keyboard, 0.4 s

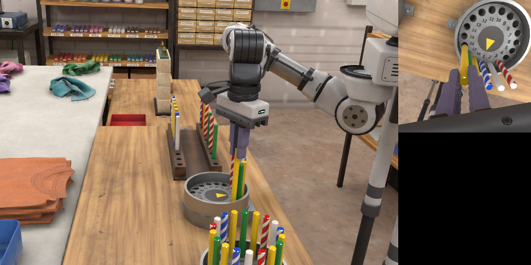R 100 372 832, 0 100 1, -61 -1 79, 10. Base. Camera 555, 2 37 93, 100 -4 0

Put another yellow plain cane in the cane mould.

> f19 x10
